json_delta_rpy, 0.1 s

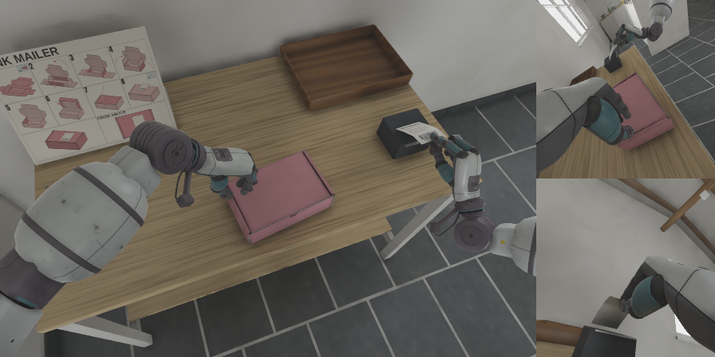R 682 -464 939, 98 -1 -18, 17 -18 97, 0, tips 21 49 153, 25 65 155, 9 55 80. L 708 73 943, -1 0 -100, -13 99 0, 16, tips 22 -40 153, 30 -76 154, 6 -76 155. Base. Camera 329 132 1658, 47 -17 -87, -33 -94 1

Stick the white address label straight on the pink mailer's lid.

{"right": {"position": {"x": -1.2, "y": 21.3, "z": 1.0}, "rotation": {"roll": 0.1, "pitch": -0.3, "yaw": 0.8}, "middle": {"middle_x": 0.0, "middle_y": -0.3, "middle_z": 2.0}}}
